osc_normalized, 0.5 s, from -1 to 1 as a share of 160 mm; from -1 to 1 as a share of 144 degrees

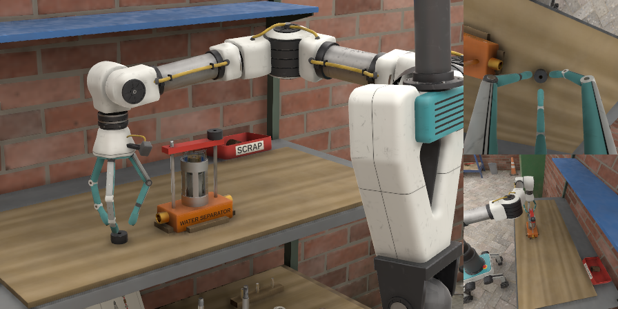R 634 82 54, 0 0 -100, 41 91 0, 44, tips 0 -28 199, 24 14 199, -25 14 199. Base. Camera -491 1066 637, 61 -74 -29, -77 -64 -1

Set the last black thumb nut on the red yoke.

[-0.004, -0.002, -0.117, 0.000, 0.000, 0.000, 0.50, 0.000, 0.000, 0.000, 0.000, 0.000, 0.000, 0.000, 0.000, 0.000, 0.000, 0.000, 0.000]
